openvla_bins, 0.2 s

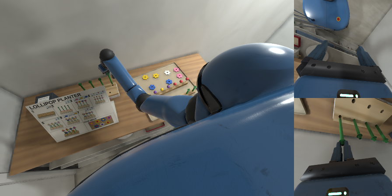R -284 -187 818, -33 15 93, -71 61 -35, 11. L -238 463 600, 0 50 87, -82 50 -29, 94. Base. Camera 824, 0 -50 -87

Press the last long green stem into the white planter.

128 128 128 128 128 128 0 128 128 128 128 128 128 255 128 128 128
